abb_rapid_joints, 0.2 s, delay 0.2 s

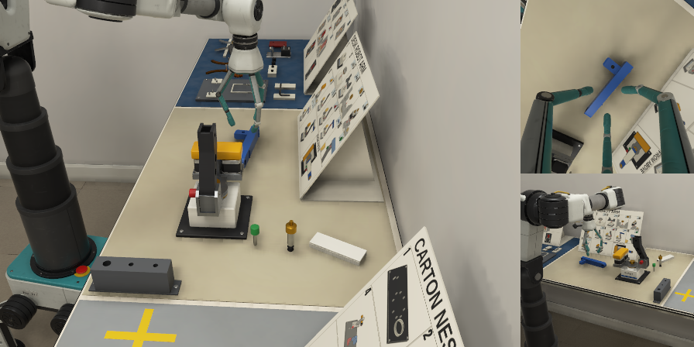R joints 84 2 -107 79 86 -73 71, 570 127 85, 0 -1 -100, 99 15 0, 64, tips 0 -38 200, 33 19 200, -33 19 199. Torso joints 421. Base. Camera 865 -1002 686, -19 82 -55, 98 22 -1
MoveAbsJ [84.2,1.8,-106.6,79.4,86.4,-72.8,70.5], vmax, fine, tool0;
g_MoveTo 63.8;
Set_thumb [0.0,-38.1,199.5];
Set_index [33.3,19.2,199.6];
Set_middle [-33.2,19.1,199.4];
Set_torso [421.3];
Set_base [0.0,0.0,0.0];

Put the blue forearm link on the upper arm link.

MoveAbsJ [81.4,-1.1,-107.7,74.3,85.5,-71.1,77.0], vmax, fine, tool0;
g_MoveTo 64.1;
Set_thumb [0.0,-38.3,199.6];
Set_index [33.6,19.3,199.7];
Set_middle [-33.6,19.2,199.4];
Set_base [0.0,-0.2,0.0];
